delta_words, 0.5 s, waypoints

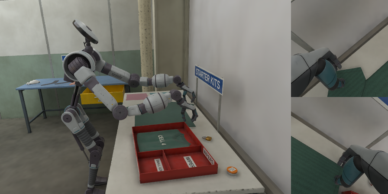R 324 685 1559, -1 100 0, 100 1 3, 40, tips 21 28 153, 30 88 154, 6 88 154. L 416 676 2008, 1 100 -1, -99 1 14, 40, tips 21 -28 153, 30 -88 155, 6 -88 154. Base. Camera 1539, -1 29 96, 100 4 0

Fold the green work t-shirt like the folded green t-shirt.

R right 17 down 33 near 1 tipright 1 close 1t500500500i500500501m500500500 L right 1 down 34 near 2 cw 2 tipright 1t500500500i500500500m500500500 B500500500
